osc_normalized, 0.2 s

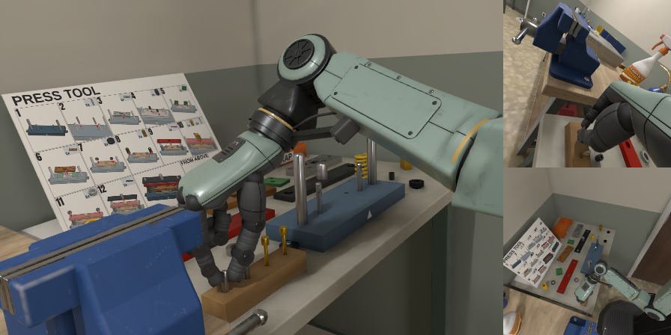R 428 29 55, 5 7 -100, 54 83 8, 0, tips 20 43 149, 22 66 150, 8 53 83, -14 50 73. Base. Camera 76 406 306, 60 -76 -24, -80 -60 -8

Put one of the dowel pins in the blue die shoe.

[-0.006, -0.001, 0.046, 0.000, 0.000, 0.000, 1.00, 0.000, 0.000, 0.000, 0.000, 0.000, 0.000, 0.000, 0.000, 0.000, 0.000, 0.000, 0.000, 0.000, 0.000, 0.000]
